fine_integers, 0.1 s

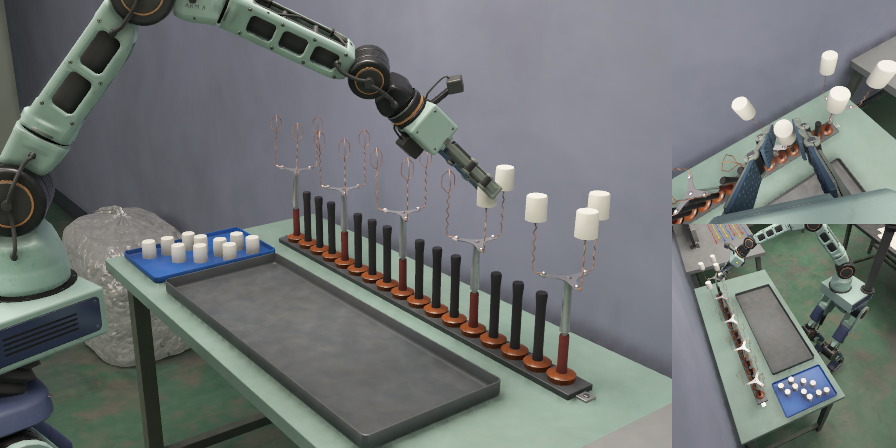R 625 -447 323, 61 -38 -70, -52 -85 1, 32. Base. Camera -505 -1156 696, 69 64 -32, 67 -74 -2
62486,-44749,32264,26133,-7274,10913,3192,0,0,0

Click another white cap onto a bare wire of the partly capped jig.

62733,-44435,32364,26338,-7298,10734,0,6,9,3
